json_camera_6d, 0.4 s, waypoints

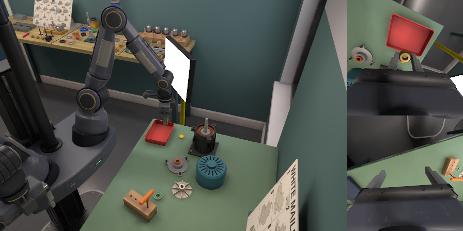R -380 281 717, 0 78 63, 52 -54 66, 110. L -38 19 1280, 0 78 63, 7 -63 77, 34. Camera 1751, 0 -78 -63
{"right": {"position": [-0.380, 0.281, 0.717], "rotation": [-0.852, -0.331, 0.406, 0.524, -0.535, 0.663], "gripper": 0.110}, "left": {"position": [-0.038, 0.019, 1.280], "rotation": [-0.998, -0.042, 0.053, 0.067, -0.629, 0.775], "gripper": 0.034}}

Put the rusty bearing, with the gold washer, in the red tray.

{"right": {"position": [-0.380, 0.281, 0.717], "rotation": [-0.852, -0.330, 0.407, 0.524, -0.536, 0.663], "gripper": 0.110}, "left": {"position": [-0.068, 0.034, 1.310], "rotation": [-0.998, -0.043, 0.050, 0.066, -0.630, 0.773], "gripper": 0.001}}
